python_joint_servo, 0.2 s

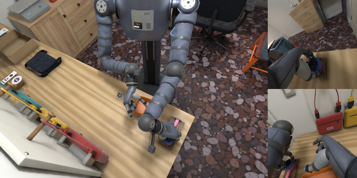R joints 29 8 -52 107 -16 -74 114, 570 60 140, 50 65 -58, 79 -61 0, 57, tips 15 -2 124, 15 96 126, 6 44 74, -10 40 66, -22 39 60. L joints 58 -1 -28 40 -11 -111 112, 651 226 49, 1 0 -100, 21 -98 0, 48, tips 16 -14 124, 24 -78 125, 6 -78 125, -10 -43 56, -22 -42 51. Torso joints 715. Base. Camera 866 192 871, -49 -22 -84, -23 97 -12
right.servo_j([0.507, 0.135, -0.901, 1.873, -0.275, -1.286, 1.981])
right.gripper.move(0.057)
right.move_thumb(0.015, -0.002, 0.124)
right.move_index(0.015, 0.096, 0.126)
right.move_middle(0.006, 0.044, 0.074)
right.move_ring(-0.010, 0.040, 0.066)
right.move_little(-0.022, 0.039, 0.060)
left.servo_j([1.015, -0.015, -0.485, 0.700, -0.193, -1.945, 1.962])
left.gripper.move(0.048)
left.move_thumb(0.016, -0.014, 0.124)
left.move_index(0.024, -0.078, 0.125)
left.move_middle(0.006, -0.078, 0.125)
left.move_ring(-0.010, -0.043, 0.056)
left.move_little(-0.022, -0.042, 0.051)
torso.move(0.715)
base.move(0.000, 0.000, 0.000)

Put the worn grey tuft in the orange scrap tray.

right.servo_j([0.507, 0.135, -0.900, 1.872, -0.274, -1.286, 1.981])
right.move_thumb(0.015, -0.003, 0.125)
right.move_little(-0.021, 0.039, 0.060)
left.servo_j([1.023, -0.014, -0.485, 0.711, -0.193, -1.964, 1.948])
left.gripper.move(0.033)
left.move_thumb(0.018, -0.037, 0.120)
left.move_index(0.023, -0.067, 0.123)
left.move_middle(0.006, -0.068, 0.123)
